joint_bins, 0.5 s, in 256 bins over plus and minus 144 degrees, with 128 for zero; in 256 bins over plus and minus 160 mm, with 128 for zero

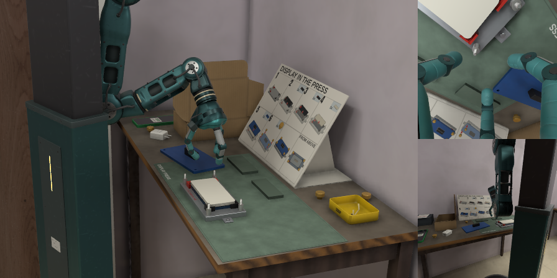R joints 37 -16 136 -33 -97 -124, 232 -178 87, 8 1 -100, 21 98 2, 64, tips 0 -46 152, 34 20 152, -32 18 152. Torso joints 724. Base. Camera -915 -1381 731, 65 68 -34, 73 -68 2

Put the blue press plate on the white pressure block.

99 129 131 124 123 131 62 128 135 127 121 124 126 135 124 126 128 128 128 128
